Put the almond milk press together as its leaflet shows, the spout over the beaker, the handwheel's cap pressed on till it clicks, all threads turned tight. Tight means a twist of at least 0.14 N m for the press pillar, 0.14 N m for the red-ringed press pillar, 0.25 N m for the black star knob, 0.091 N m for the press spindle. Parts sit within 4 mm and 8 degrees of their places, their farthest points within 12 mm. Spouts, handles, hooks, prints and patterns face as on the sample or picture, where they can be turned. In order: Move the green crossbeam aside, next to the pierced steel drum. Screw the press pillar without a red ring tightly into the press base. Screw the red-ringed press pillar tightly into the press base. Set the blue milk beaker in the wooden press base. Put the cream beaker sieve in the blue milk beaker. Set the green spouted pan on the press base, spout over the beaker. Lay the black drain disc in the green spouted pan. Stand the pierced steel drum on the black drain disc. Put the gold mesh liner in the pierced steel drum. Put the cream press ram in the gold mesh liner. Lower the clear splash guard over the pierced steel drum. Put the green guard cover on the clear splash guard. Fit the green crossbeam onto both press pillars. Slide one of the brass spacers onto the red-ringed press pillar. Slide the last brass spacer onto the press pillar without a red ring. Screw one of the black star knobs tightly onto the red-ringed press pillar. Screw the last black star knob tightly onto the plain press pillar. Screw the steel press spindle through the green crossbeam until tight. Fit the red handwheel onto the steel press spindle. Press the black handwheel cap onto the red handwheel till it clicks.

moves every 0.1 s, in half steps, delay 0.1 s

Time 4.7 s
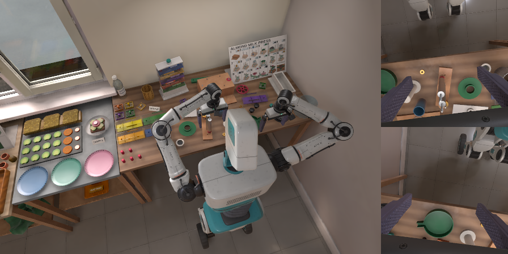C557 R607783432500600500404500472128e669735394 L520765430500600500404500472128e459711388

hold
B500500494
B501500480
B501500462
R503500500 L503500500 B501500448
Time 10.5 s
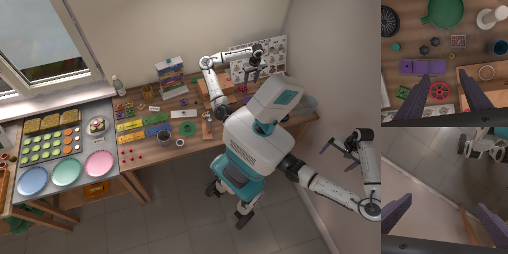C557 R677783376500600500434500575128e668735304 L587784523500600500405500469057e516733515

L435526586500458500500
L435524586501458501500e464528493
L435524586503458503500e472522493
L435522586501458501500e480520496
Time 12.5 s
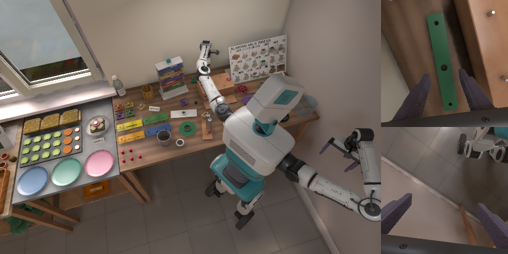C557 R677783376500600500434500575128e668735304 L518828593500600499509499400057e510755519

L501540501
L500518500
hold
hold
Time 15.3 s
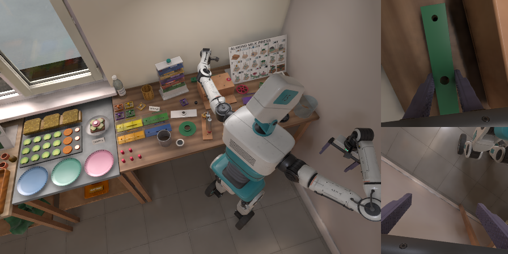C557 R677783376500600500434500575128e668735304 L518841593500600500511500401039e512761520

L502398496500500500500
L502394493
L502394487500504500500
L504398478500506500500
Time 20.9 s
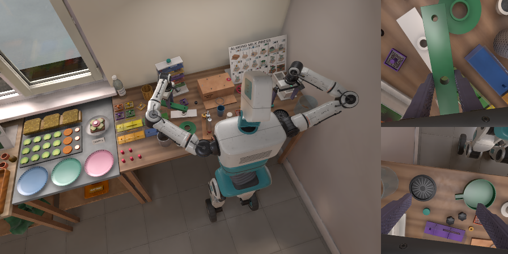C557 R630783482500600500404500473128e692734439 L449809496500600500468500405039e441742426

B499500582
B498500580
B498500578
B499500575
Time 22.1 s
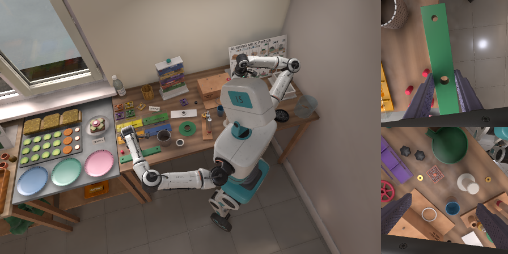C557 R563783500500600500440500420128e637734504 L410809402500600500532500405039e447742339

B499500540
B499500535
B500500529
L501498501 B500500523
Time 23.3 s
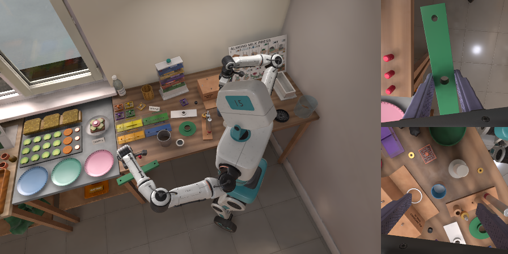C557 R545783497500600500454500411128e615735515 L411809376500600500547500412039e458742318

L519498548500522500500
L528496572500532500500
L532496585500538500500
L534498591500542500500e490492560
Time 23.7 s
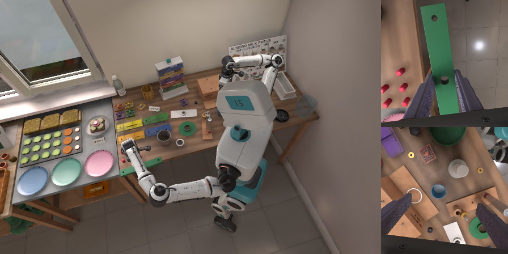C557 R545783497500600500454500411128e615735515 L416809390500600499526499403039e456742327

L533500592501542501500e492492565
L533504592501542501500e493498569
L529508593501542499500e495504575
L523514593501542499500e498510578
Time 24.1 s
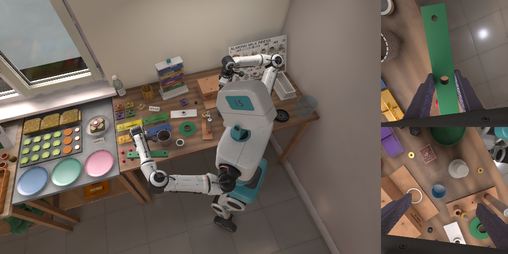C557 R545783497500600500454500411128e615735515 L423810408500600500498500400039e455741338

L517522590501540501500e501514581
L504540578501536501500
L486556565501528501500
L471572545501518501500
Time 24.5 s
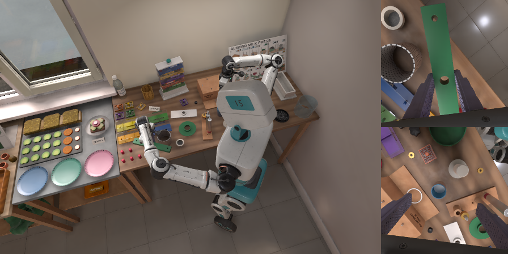C557 R545783497500600500454500411128e615735515 L425818426500600500469500405039e455745356

L466580525500510500500
L471578513
L481570506501500501500
L490554501e501526507
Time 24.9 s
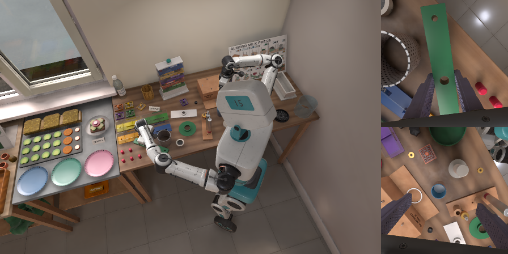C557 R545783497500600500454500411128e615735515 L419835432501600500462500407039e456757367

L497534500e501514504
L500514500e501502501
hold
hold
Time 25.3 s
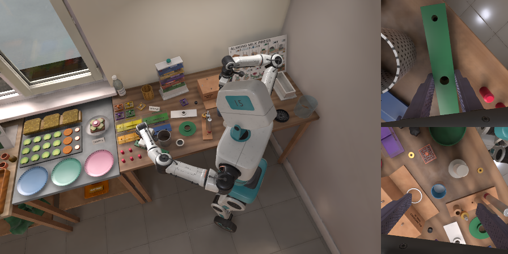C557 R545783497500600500454500411128e615735515 L418842432500600500463500407039e456761369

hold
L499498499
L500502500
L501506499
L501506499
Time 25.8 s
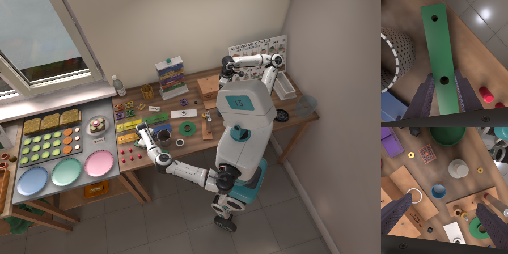C557 R545783497500600500454500411128e615735515 L418843432500600500463500407039e456761369

L500506500
L500506500
L500506500
L500502500499500501500
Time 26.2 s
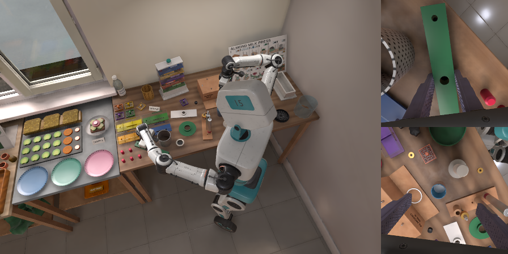C557 R545783497500600500454500411128e615735515 L418844432500600500463500407039e456762369

hold
hold
hold
L500504500500500500518
hold
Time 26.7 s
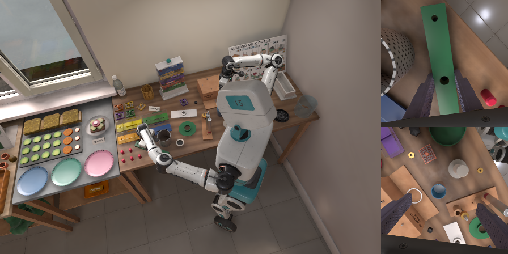C557 R545783497500600500454500411128e615735515 L418845432500600500463500407039e457762369

hold
hold
hold
hold
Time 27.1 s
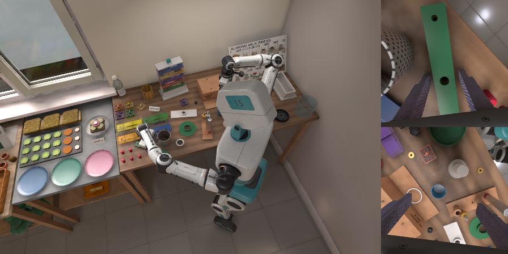C557 R545783497500600500454500411128e615735515 L418845432500600500463500407057e457763370

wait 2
R485496487500512500460 L500470500
R469490469500526500460 L500440500
R455486454500538500460 L501424499
R444484445500546500500 L506422500
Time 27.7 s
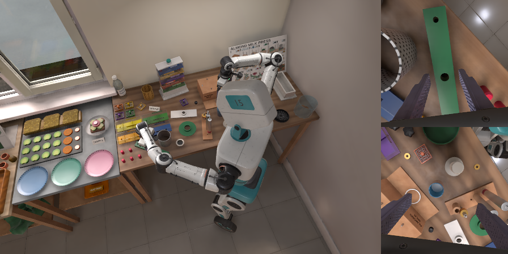C557 R542782494500600500446500416128e613728513 L418839432500600500463500407057e456759369

R437486441499552501460 L513414502e503450492
R436488439499554501460 L525412504
R436490439500554503460e432440459 L545418505
R438496438500552503471e427466477 L562432505
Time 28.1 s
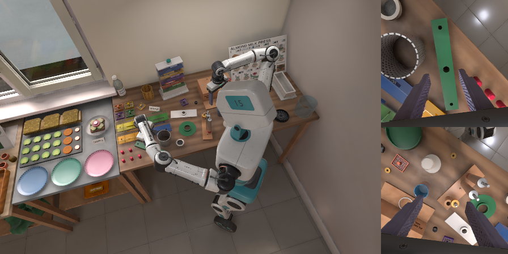C557 R529779482501600500419501442073e600709504 L421820433500600500463500407057e457749366

R447512448499542501500e432490497 L579452506
R461526463499532501500e444506510 L589474508
R478532482497518503500e465518521 L590500509
R495532494e483526526 L582522509
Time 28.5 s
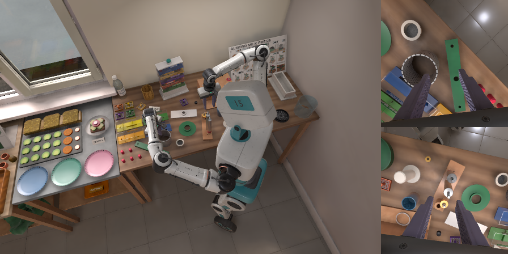C557 R517782470501600501404501473044e583705502 L440809434499600500463500407057e457740361

R500520500e494520520 L552534506
Re498508507 L522538504
L506524500
hold
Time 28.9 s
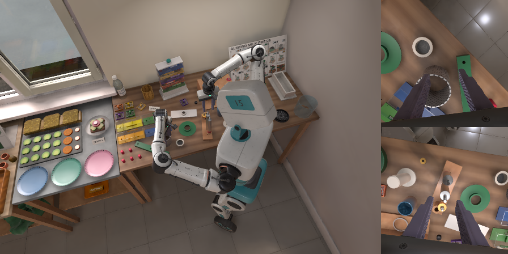C557 R517786470500600500404500473044e582708505 L450815435500600500463499407057e457742361

L500500500
hold
R500504500
R499522501e490514512
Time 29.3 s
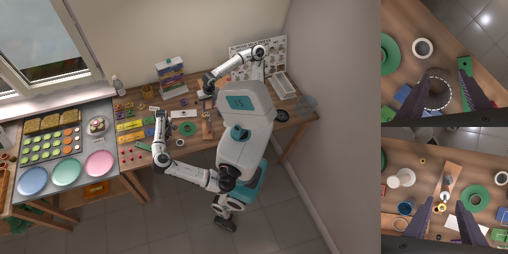C557 R517786470500600500404500473044e583708505 L450817435500600500463500407057e457742361

R499542501e481526520
R499552501e481524518
R499554499e483516511
R501556499e483512508
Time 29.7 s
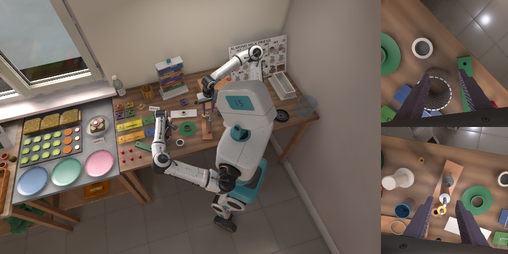C557 R516794470500600500404500473044e580712508 L450817435500600500463500407057e457742361

R501556499e480512508
R500556500e480514508
R499556501e477524513
R501550501e480530516
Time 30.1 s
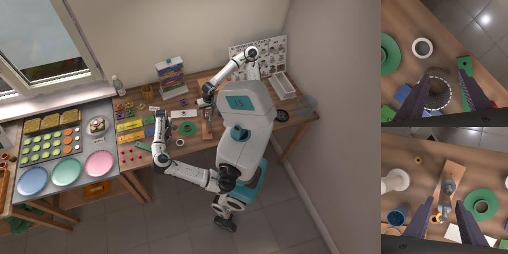C557 R516806470500600500404500473044e575715510 L450816435500600500463500407057e457742361

R500540500e482524513
R500522500501500501500e490512507
hold
hold
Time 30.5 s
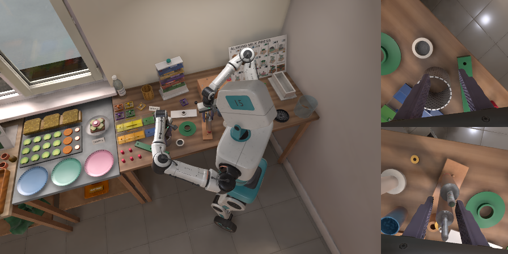C557 R516815470500600500404500473044e572719513 L450816435500600500463500407057e457742361

R500500500500500500476
hold
hold
hold
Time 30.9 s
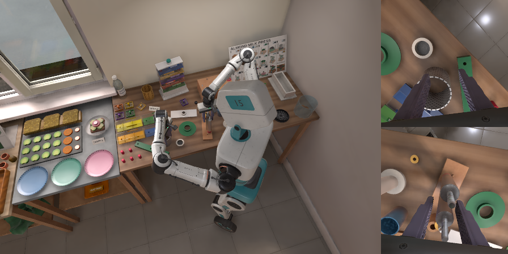C557 R516815470500600500404500473040e572719513 L450817435500600500463500407057e457742361

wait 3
R500500500500500500493
hold
hold
R500470500
R500440503
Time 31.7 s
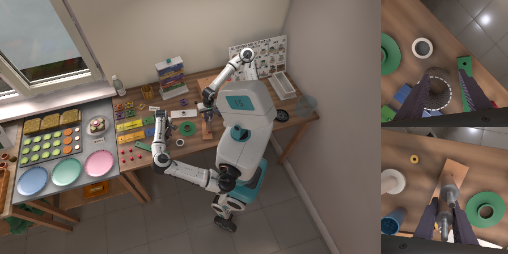C557 R517814470500600500404500473025e572719513 L450817435500600500463500407057e457742361

R500422506
R498414513500498500500
R496412531500494500500
R495418554500490500500
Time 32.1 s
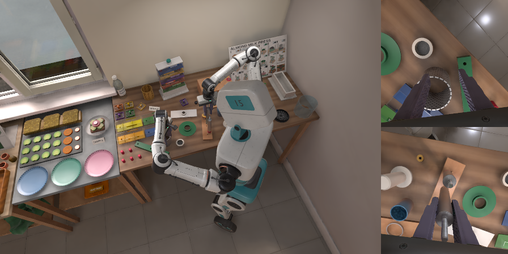C557 R516794474500600500404500471025e580716511 L450817435500600500463500407057e457742361

R494432573501488499500e531518513
R492446589501486499500
R492462597501484499500
R490472601501482501500
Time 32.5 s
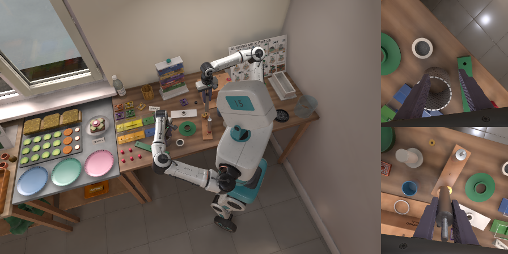C557 R515782492500600499408500461025e586720514 L450817435500600500463500407057e457742361

R491482603503482500500
R490488604503482500500
R488490606503482500500
R490492607501482499500
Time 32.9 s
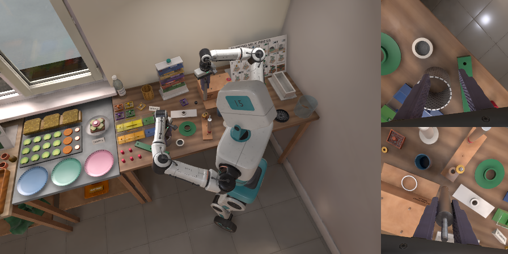C557 R513779512500600499413500450025e587723516 L450816435500600500463500407057e457742361

R490496607503482500500
R490498607503480500500
R490502604503480500500e469514507
R489508603503482500500
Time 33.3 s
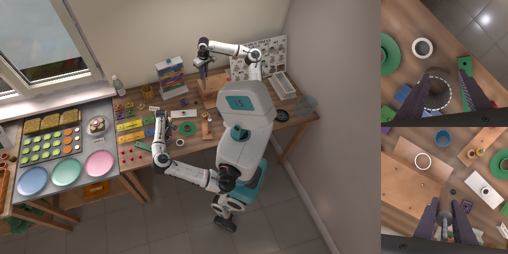C557 R511777535500600499422500438025e583725517 L450816435500600500463500407057e457742361

R489524589503486500500
R491536568503488500500
R496538537
R498532513
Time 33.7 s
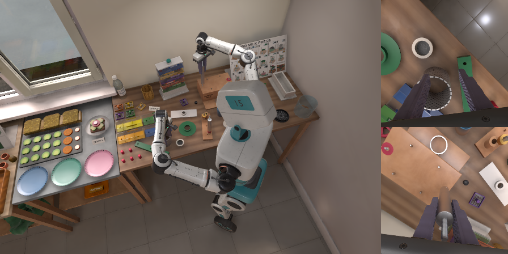C557 R510783552500600499428500430025e576729519 L450817435500600500463500407057e457742361

R499518501
hold
hold
hold
R500500500500494500500
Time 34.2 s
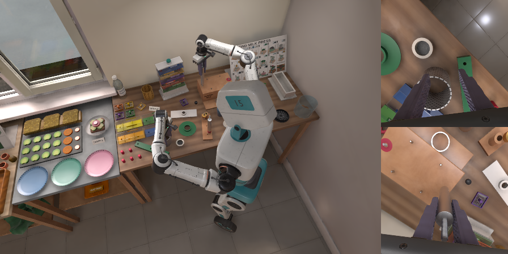C557 R510787553500600500428500430025e576730519 L450817435500600500463500407057e457742361

R500502500500484500500
R499504499500478500500
R499504499500476500500
R499506499500480500500
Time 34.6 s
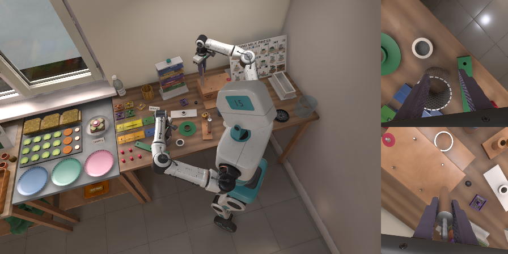C557 R510787552500600500436500423025e576730519 L450817435500600500463500407057e457742361

R500508500
R500508500
R500510500
R501510499
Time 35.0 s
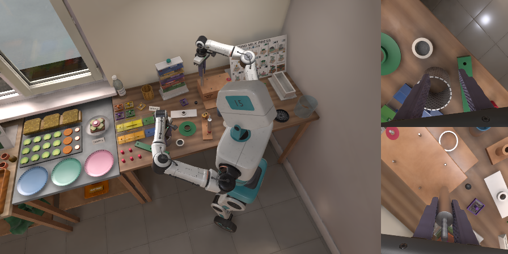C557 R509789552500600500443500418025e576731520 L450817435500600500463500407057e457742361

R501510499
R501506499
R500498500
hold
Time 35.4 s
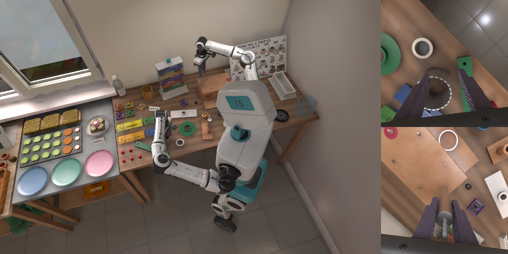C557 R509791552500600500443500418025e577732520 L450816435500600500463500407057e457742361

hold
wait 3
R501498499500544500500
R501498499500586500500
R501500499500602500500
